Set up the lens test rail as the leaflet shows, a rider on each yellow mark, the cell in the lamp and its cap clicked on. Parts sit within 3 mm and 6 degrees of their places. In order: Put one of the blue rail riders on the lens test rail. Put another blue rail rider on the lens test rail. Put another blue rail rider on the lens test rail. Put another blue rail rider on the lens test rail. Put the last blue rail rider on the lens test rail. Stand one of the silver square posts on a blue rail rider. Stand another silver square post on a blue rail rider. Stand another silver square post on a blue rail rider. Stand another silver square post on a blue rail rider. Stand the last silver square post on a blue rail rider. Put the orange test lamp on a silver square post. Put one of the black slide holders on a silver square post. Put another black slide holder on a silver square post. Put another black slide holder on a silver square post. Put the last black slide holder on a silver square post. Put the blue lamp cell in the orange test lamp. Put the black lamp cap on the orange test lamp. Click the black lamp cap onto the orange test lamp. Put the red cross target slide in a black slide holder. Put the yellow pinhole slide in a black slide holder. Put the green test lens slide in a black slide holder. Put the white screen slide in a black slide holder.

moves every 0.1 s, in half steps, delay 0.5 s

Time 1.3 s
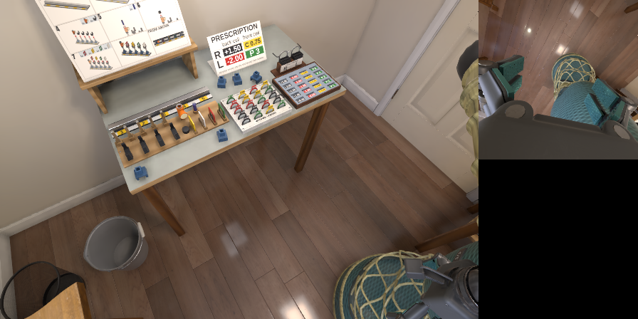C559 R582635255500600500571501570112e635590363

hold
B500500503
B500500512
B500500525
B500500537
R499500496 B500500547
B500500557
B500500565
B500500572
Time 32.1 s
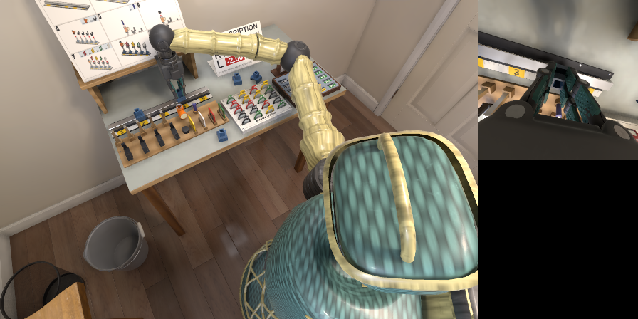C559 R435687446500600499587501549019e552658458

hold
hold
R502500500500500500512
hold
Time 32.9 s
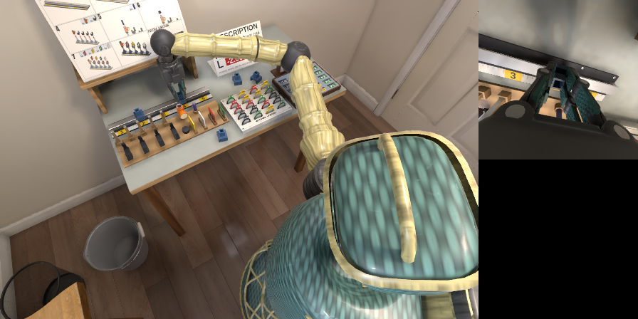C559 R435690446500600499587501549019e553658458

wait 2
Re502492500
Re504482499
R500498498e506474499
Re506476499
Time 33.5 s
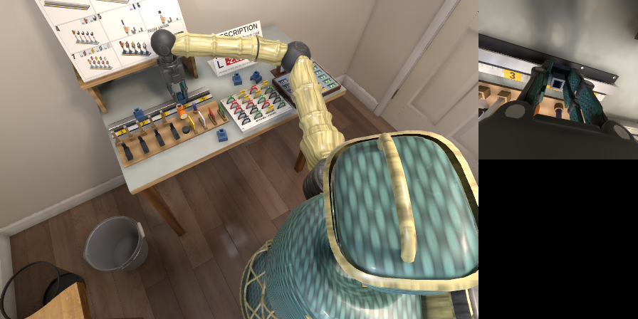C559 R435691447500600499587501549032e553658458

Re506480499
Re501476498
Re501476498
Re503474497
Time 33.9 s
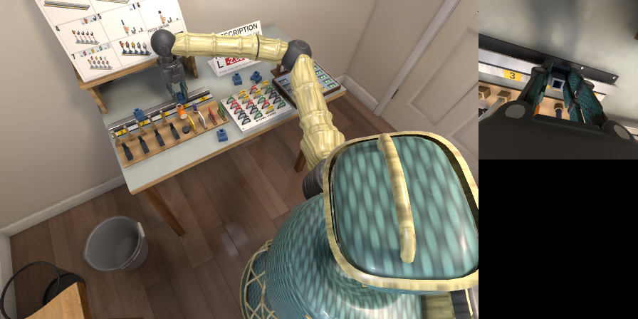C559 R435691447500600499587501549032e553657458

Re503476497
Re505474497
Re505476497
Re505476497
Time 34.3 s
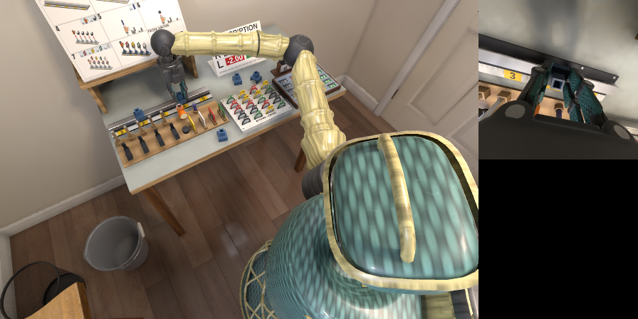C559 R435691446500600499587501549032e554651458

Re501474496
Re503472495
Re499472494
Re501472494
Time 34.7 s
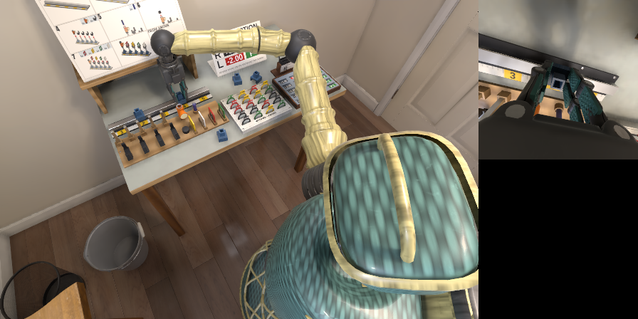C559 R435691446500600499587501549032e555646457

Re502470493
Re502468493
R500500498e500468492
Re498464490
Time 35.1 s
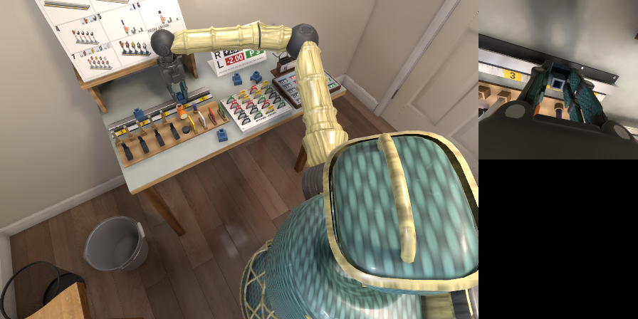C559 R435691446500600499587501549032e556640456

Re500466490
Re500464490
Re499462488
Re498470490
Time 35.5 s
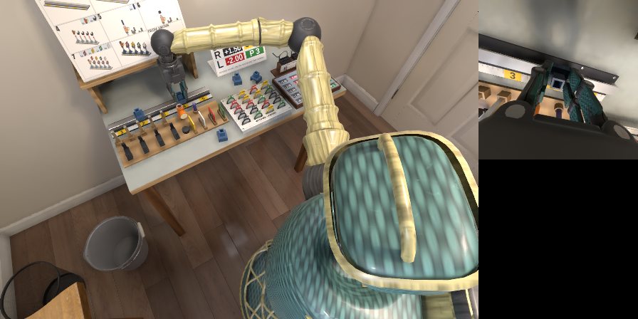C559 R435691446500600499587501549032e556634455

hold
hold
hold
hold
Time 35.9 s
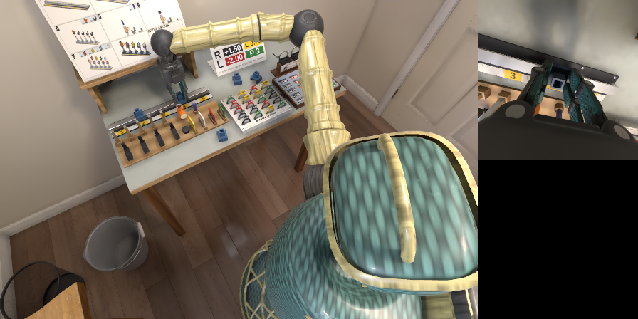C559 R435691447500600499587501549032e556626453

R500486498
R500476500
R501470498
R504470499
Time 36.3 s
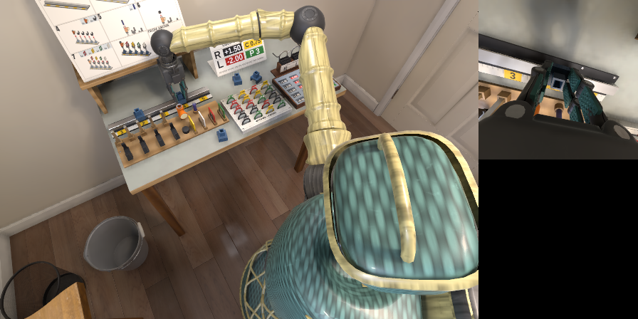C559 R435691447500600499587501549032e555623451

R523464509500502500500
R546458522500506500503
R572466534500510500503
R588480543500512500500
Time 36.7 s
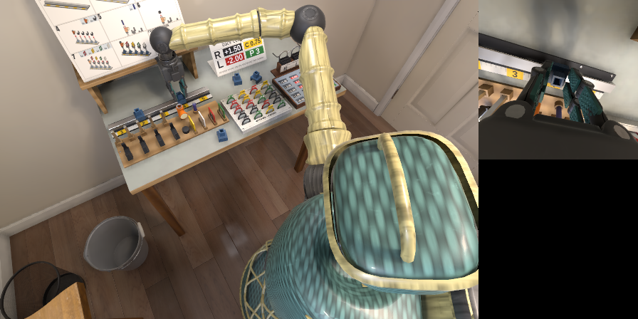C559 R435687447500600499587501549032e556622451

R598494546500512500500
R600498546500512498500
R598502546501512498500
R595506545501512498500
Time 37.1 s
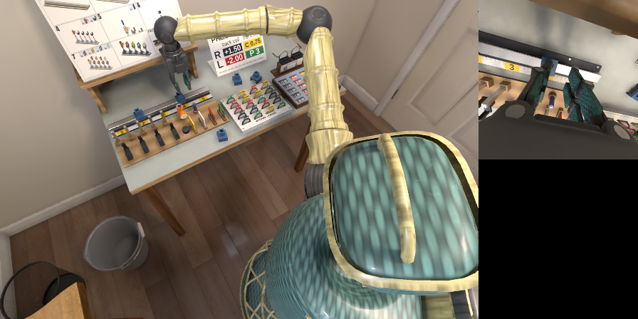C559 R442680450499600499588501547034e561623452

R597508545501512498500
R593508544501512498500e546620495
R570508533501510498500e535572492
R553504524
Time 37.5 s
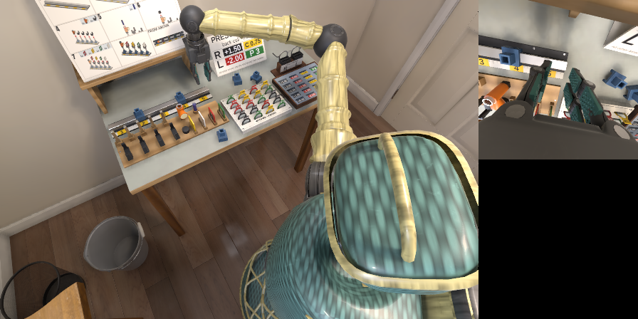C559 R463678460499600499592502539035e580641456

R540500513501504498500
R528498506501504498500e517518494
R524498505e525504494
R526498506501502498500e529502493
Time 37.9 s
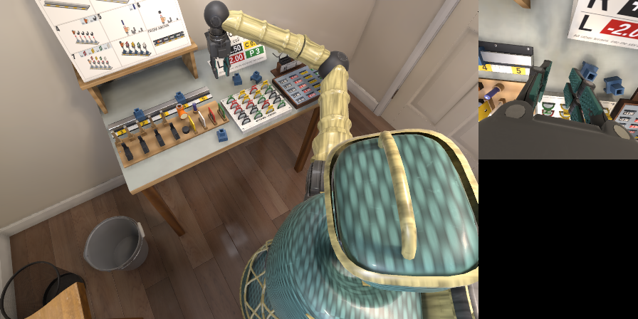C559 R481680469498600499595502531035e591668456

R529498508500504498500e527510492
R529496509500504500500e531506491
R520500507e527506492
R511504503e517506494
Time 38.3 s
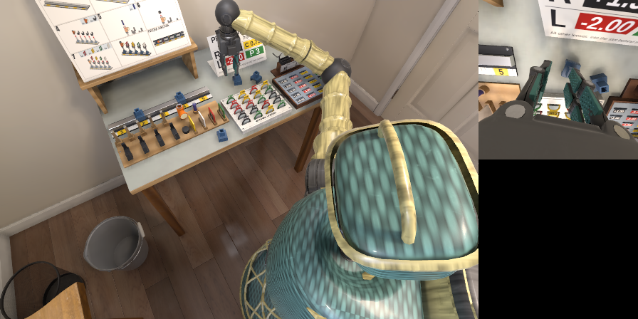C559 R490681474499600499596502528035e596675455

Re510500498
hold
hold
hold
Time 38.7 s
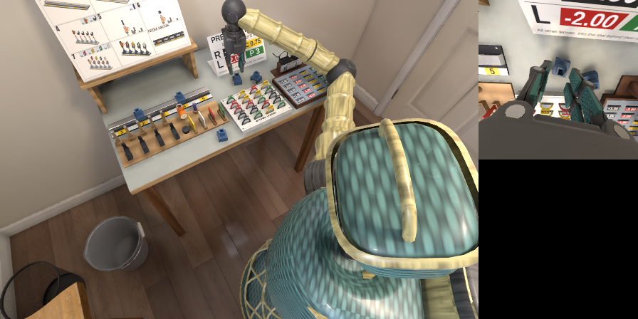C559 R495681476499600499597501526035e601675453

hold
hold
hold
R500502502
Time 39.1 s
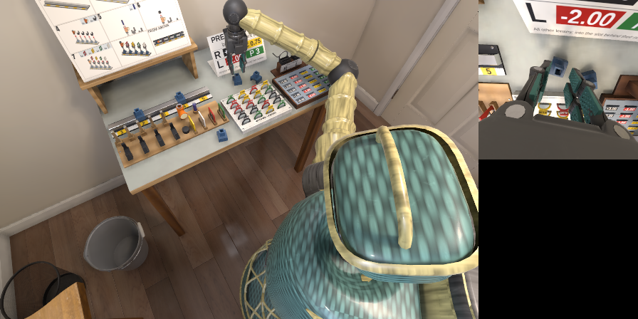C559 R496681476499600499597501526035e603674453

R500504502
hold
hold
hold
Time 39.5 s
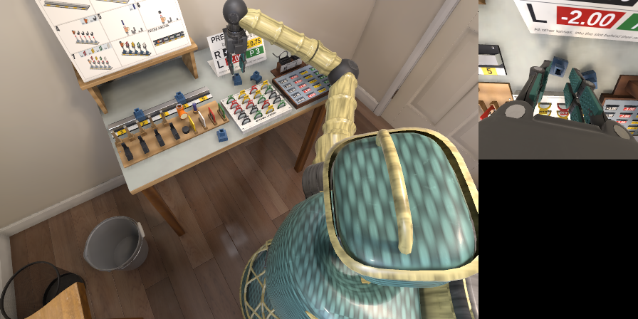C559 R496681476499600499597501526035e603674453

R501510496
R501520494502502500500
R499526496
R499526496
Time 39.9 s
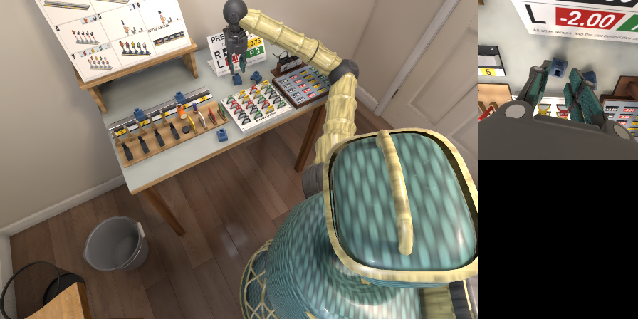C559 R496682477499600499597501526035e603675453

R499532496
R499534496
R500524498
R500512498
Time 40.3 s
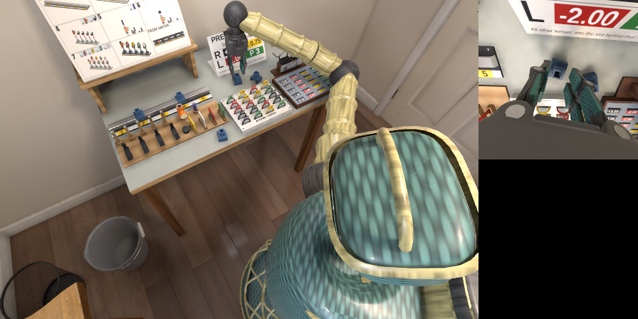C559 R496685477499600500597501525035e604675453

hold
hold
R500500498500500500465
hold
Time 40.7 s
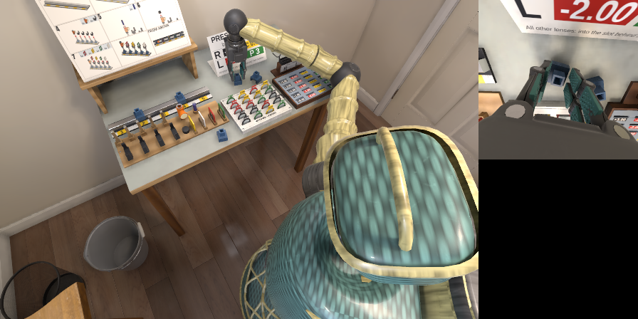C559 R496692477499600500597501525035e605677452

hold
hold
hold
hold
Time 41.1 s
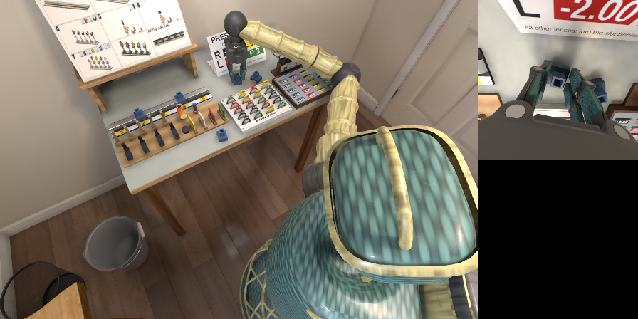C559 R496692477499600500597501525035e606678452

hold
hold
R499500496
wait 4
Re508494498
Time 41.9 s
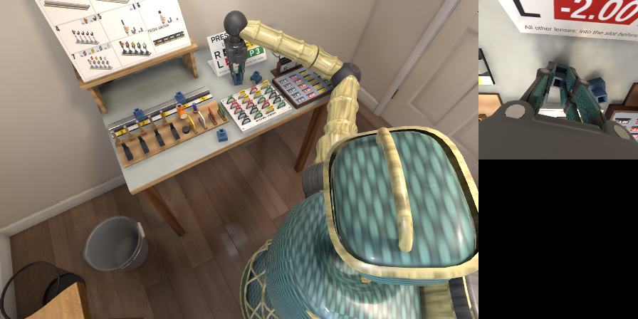C559 R496692477499600500597501525019e606678452

hold
R501498498e510488498
Re510486498
hold
Re508492498
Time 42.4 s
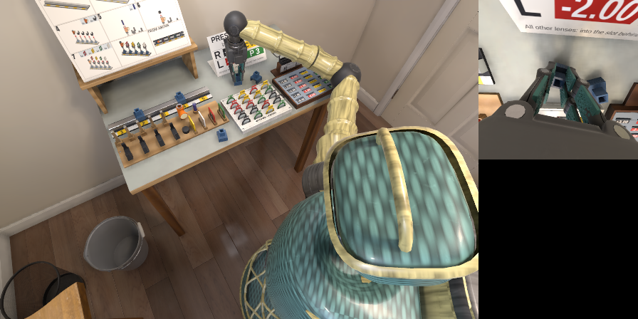C559 R496692476499600500597501525019e606678452

hold
Re508488498
hold
Re508486498
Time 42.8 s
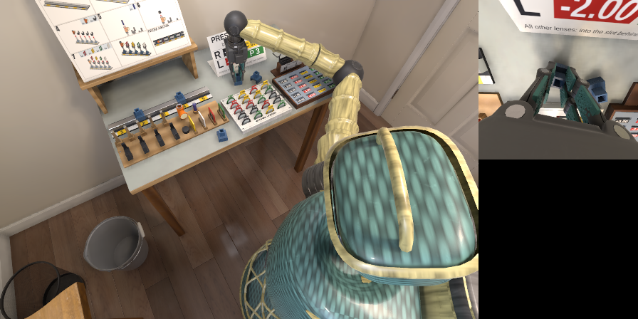C559 R496692476499600500597501525019e607675451

hold
hold
hold
hold
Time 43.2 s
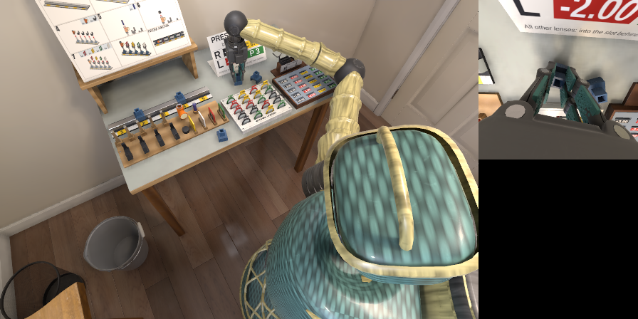C559 R496692476499600500597501525019e608673451

hold
hold
hold
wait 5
R500498500
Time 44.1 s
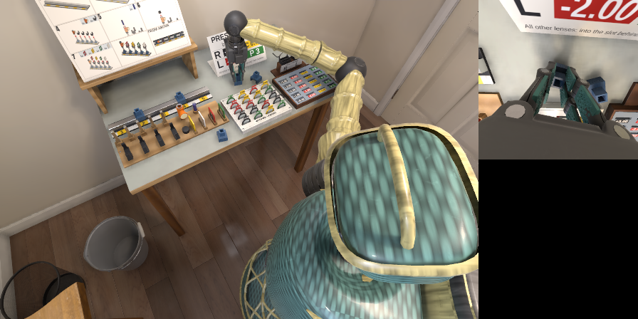C559 R496692476499600500597501525019e608671451

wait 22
R500488498
R500474498
R499458496
R499446496502500500500
R500440498
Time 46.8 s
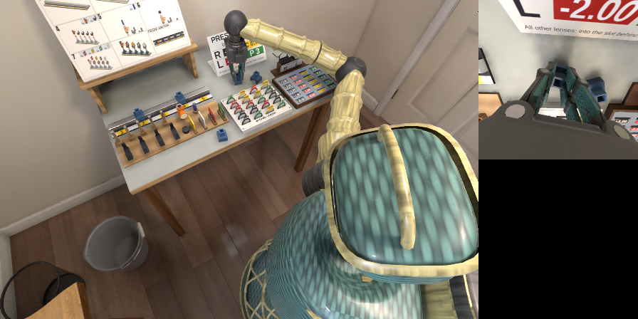C559 R496692476499600500597501525019e608671451

R500442498
R500456498
R499472496
R499480496
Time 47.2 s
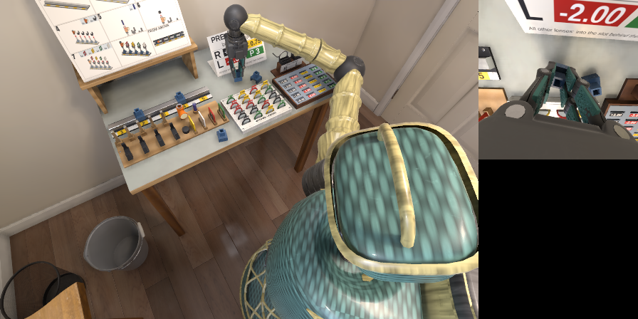C559 R496686476499600500597501525019e607670452

R500480498
R500480500
R498482499
R490488494
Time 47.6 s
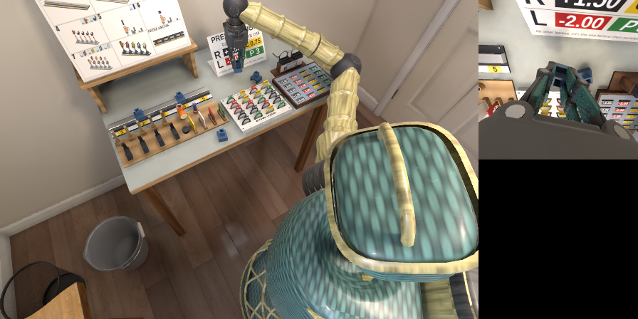C559 R496675476499600500597501525019e603668453

R484492492500498500500
R481492490500496500500
R481490490
R481490490500498500500
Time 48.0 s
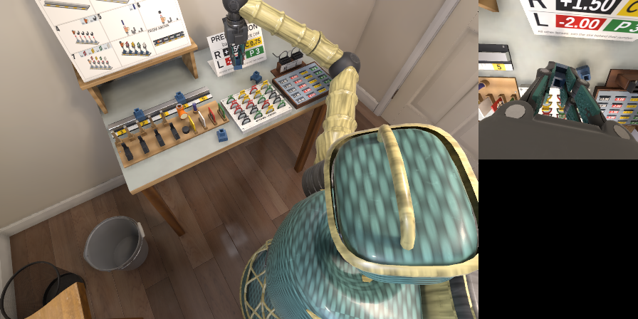C559 R496670476499600500597501525019e602667453

R481490488500496500500
R481490488
R472492484500496500500e484490502
R453496476500492500500
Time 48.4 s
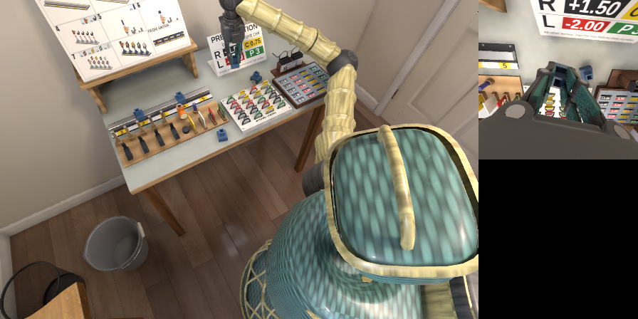C559 R493668475499600500596501527019e599665454

R439500469502490501500
R428510464502488500500e449500510
R418514458500486500500
R414526457500486500500
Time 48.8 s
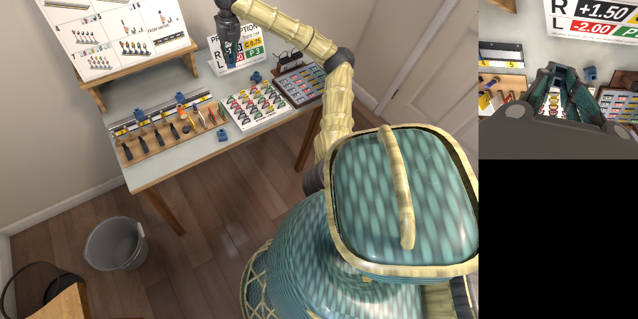C559 R489666473499600500596501528019e595663455

R418534460500486502500
R432548467500486502500
R447560476500488502500
R468556487498492500500
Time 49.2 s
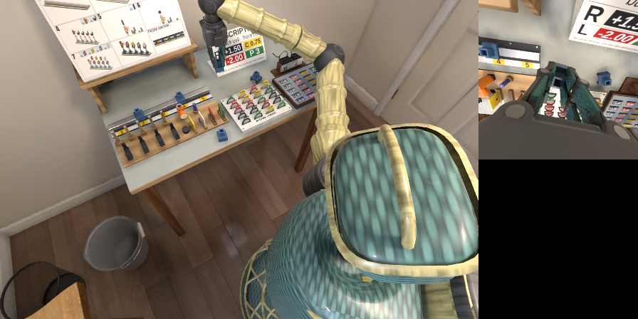C559 R475667466499600501593500536019e585660457

R489542498498496500500
R501526504
hold
R500498498
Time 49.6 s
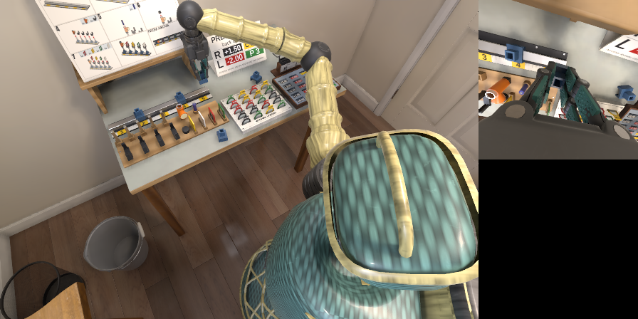C559 R458675458500600501589500546019e572659458

R499496496
hold
hold
hold
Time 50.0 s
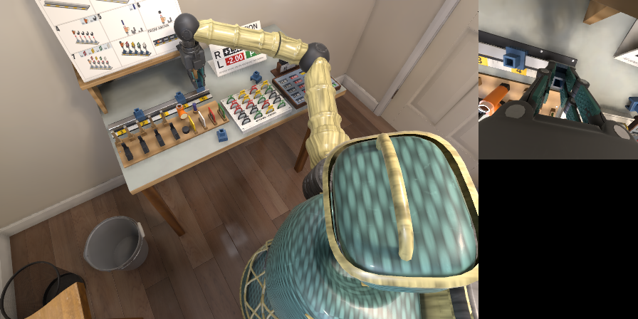C559 R455683457499600500588501548019e571660459

hold
hold
hold
hold
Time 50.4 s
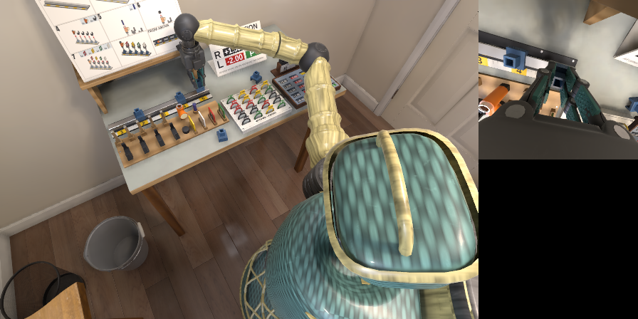C559 R455683457499600500588501548019e571660459

R503500503
hold
hold
hold
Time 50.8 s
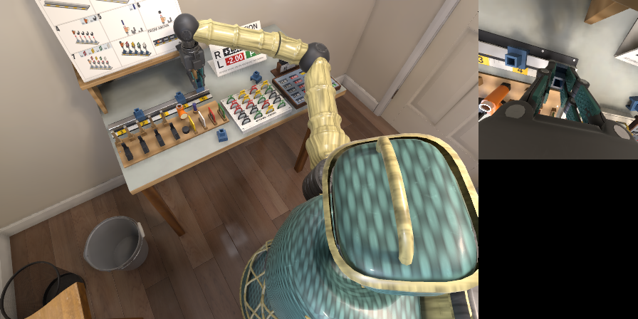C559 R455683456499600500588500548019e571660459

hold
R497508497500498500500
R495518497498496500500
R496522499
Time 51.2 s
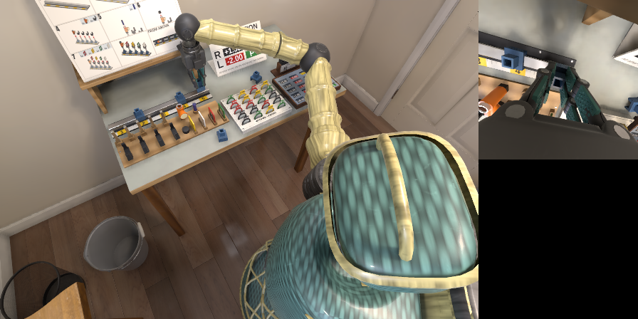C559 R456683458499600500588501548019e572660459

R498520500
R500514498
R501510498
R500510498
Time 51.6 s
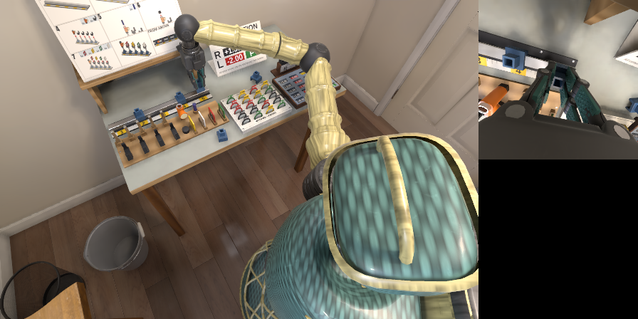C559 R455685457499600500587501549019e571660459

R500508498
R500504498
hold
hold
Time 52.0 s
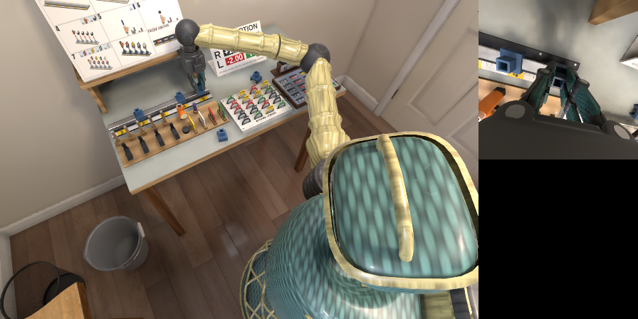C559 R455689457499600499587501550019e572661459

R500500498500500500512
hold
hold
hold
hold
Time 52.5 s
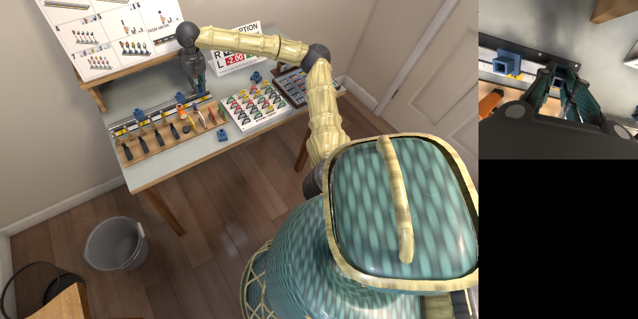C559 R455690457499600499587501550019e573661459

hold
hold
hold
R499496496
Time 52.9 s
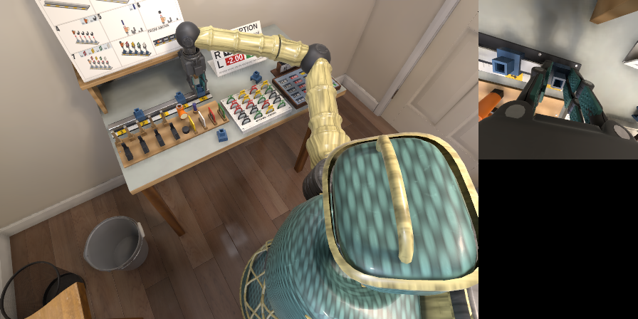C559 R455690457499600499587501550032e573661459

hold
R499496496
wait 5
Re500490498
hold
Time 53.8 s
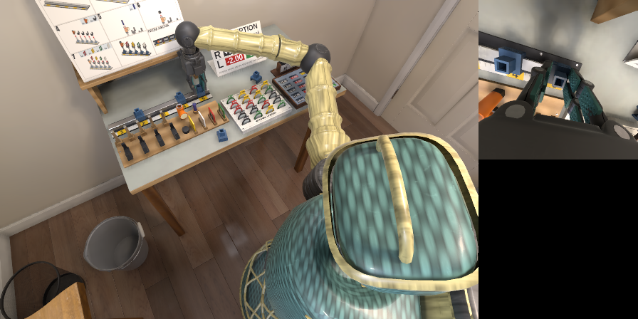C559 R455690457499600499587501550032e572661459

Re506488499
R500500498
Re501484498
hold
Re506484499
hold
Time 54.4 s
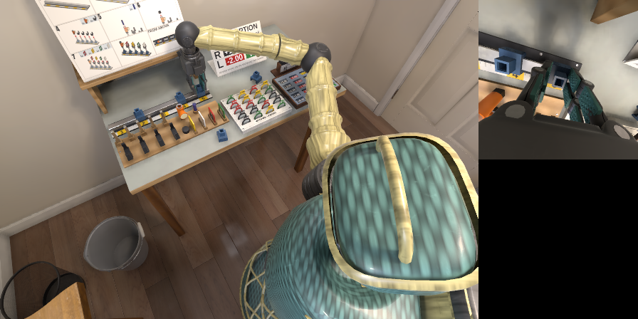C559 R455690457499600499587501550032e572660459

Re506486499
hold
Re501482498
hold
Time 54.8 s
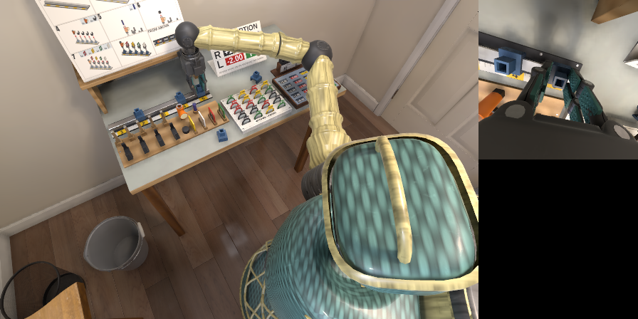C559 R454690457499600499587501550032e573658458

R500496498e501482498
Re501480498
hold
Re500484498
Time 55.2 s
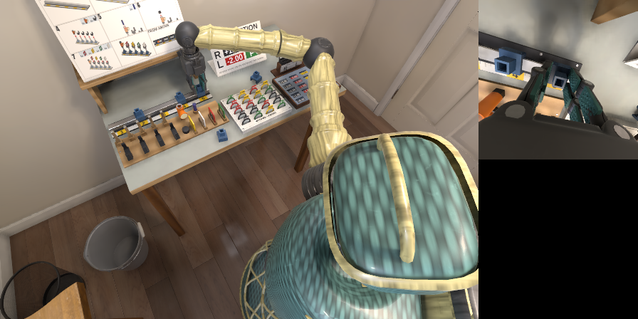C559 R455690457499600499587501550032e574655458

Re503480497
hold
Re503482497
R500500498e501474496
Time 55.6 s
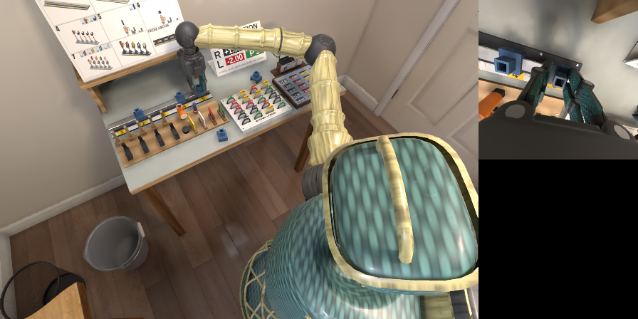C559 R455690457499600499587501550032e574651458

Re501474496
Re499478496
Re503474495
Re503474495
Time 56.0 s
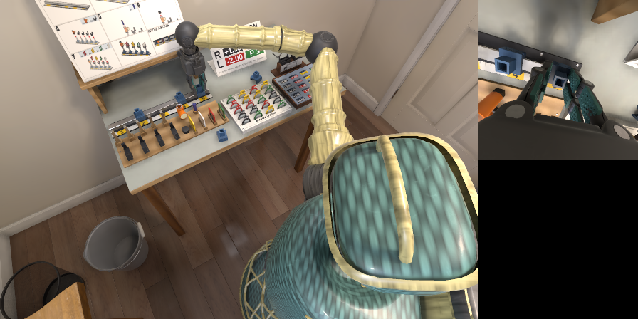C559 R455690457499600499587501550032e575648457

Re501470494
Re502470493
R500498498e500466492
Re500460490
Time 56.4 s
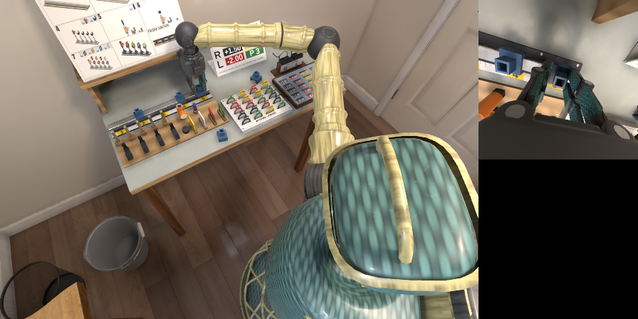C559 R454690457499600499587501550032e575643456

Re499456488
Re499458488
Re499460488
hold
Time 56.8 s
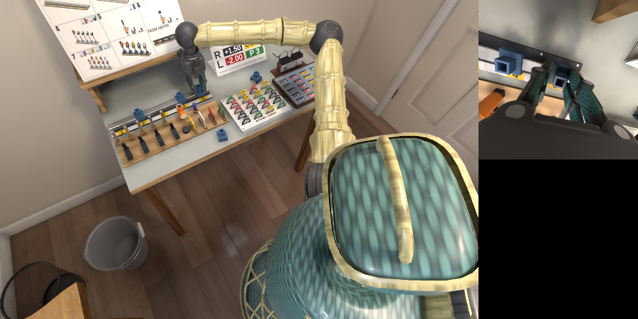C559 R455690457499600499587501550032e575637455

hold
hold
R500488498
R501474498e502504501
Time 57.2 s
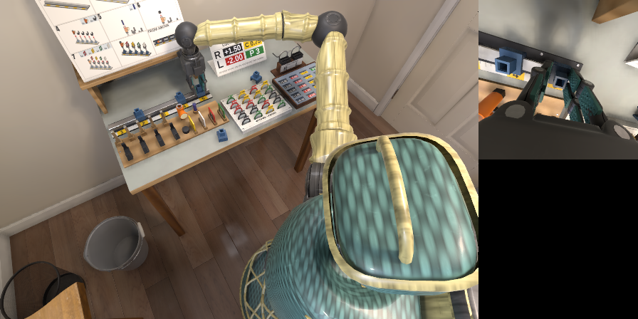C559 R454690457499600499587501550032e575628453

R501470498e503512503
R502472500e503518505
R516460506500496500500e517540510
R538448511500492500503e532564515
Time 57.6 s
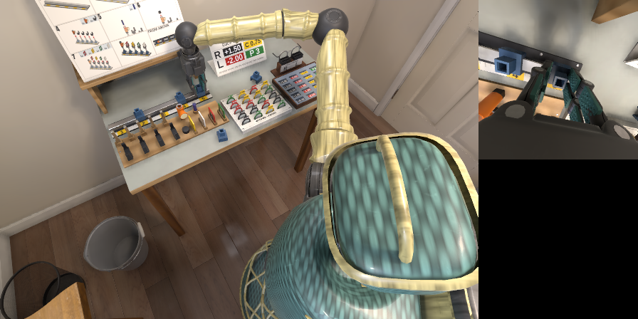C559 R455690457499600499587501550032e575625452

R565456521500488500503e549586515
R585472529500486500500e559616515
R589486530500486498500e552636510
R587496528500486498500e536640506
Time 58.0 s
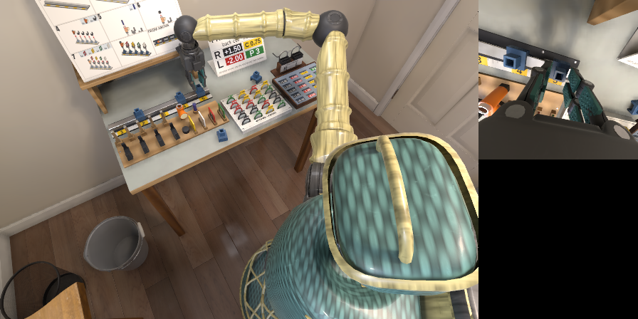C559 R455683457499600500587501550032e576627452

R569502522500488498500e525608500
R544500510e516550498
R523500501e510518498
R514498497503498497500e508512498
